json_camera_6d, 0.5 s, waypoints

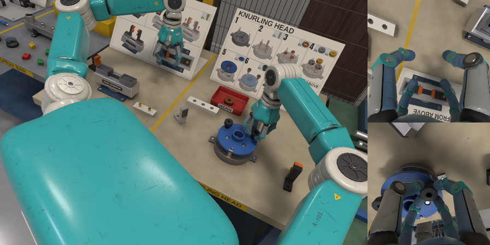R 226 31 832, -13 69 71, 0 72 -70, 24, tips 0 -19 124, 19 0 124, 0 19 124, -19 0 124. L -55 -227 944, -12 68 72, -76 40 -51, 59, tips 0 36 123, 36 0 123, 0 -36 123, -37 0 123. Base. Camera 681, 13 -69 -72
{"right": {"position": [0.226, 0.031, 0.832], "rotation": [0.992, 0.091, 0.088, -0.004, 0.716, -0.698], "gripper": 0.024, "thumb": [0.000, -0.019, 0.124], "index": [0.019, 0.000, 0.124], "middle": [0.000, 0.019, 0.124], "ring": [-0.019, 0.000, 0.124]}, "left": {"position": [-0.055, -0.227, 0.944], "rotation": [0.639, 0.611, -0.468, -0.759, 0.402, -0.512], "gripper": 0.059, "thumb": [0.000, 0.036, 0.123], "index": [0.036, 0.000, 0.123], "middle": [0.000, -0.036, 0.123], "ring": [-0.037, 0.000, 0.123]}, "base": [0.000, 0.000, 0.000]}

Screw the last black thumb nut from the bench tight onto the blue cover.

{"right": {"position": [0.226, 0.031, 0.831], "rotation": [0.481, 0.670, -0.566, -0.868, 0.270, -0.417], "gripper": 0.006, "thumb": [0.000, -0.002, 0.114], "index": [-0.006, 0.000, 0.109], "middle": [0.000, -0.005, 0.109], "ring": [0.007, 0.000, 0.109]}, "left": {"position": [-0.055, -0.227, 0.944], "rotation": [0.639, 0.611, -0.468, -0.759, 0.402, -0.512], "gripper": 0.060, "thumb": [0.000, 0.036, 0.123], "index": [0.037, 0.000, 0.123], "middle": [0.000, -0.036, 0.123], "ring": [-0.036, 0.000, 0.123]}, "base": [0.000, 0.000, 0.000]}
